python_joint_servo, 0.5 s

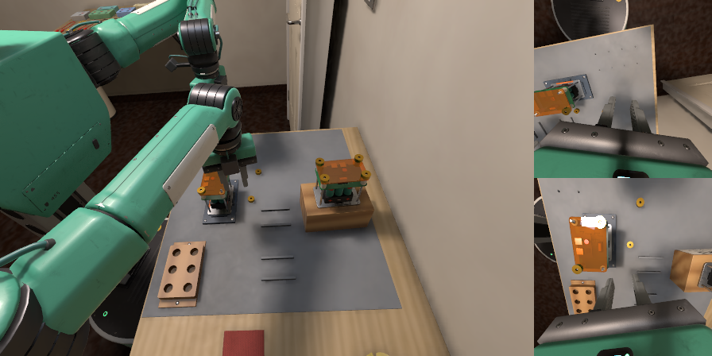R joints 95 12 -91 98 -86 88 -31, 515 58 145, 0 1 -100, 89 45 1, 33. L joints 104 69 -96 138 99 -91 -117, 385 283 170, 0 0 -100, 9 100 0, 28. Torso joints 572. Base. Camera 707 -287 592, -21 63 -75, 97 24 -7
right.servo_j([1.650, 0.210, -1.594, 1.710, -1.497, 1.538, -0.538])
right.gripper.move(0.033)
left.servo_j([1.816, 1.209, -1.667, 2.400, 1.727, -1.597, -2.043])
left.gripper.move(0.028)
torso.move(0.572)
base.move(0.000, 0.000, 0.000)

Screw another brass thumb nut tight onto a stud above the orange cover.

right.servo_j([1.584, 0.079, -1.647, 1.577, -1.554, 1.483, -1.367])
left.servo_j([1.837, 1.207, -1.694, 2.401, 1.727, -1.586, -2.043])
torso.move(0.573)
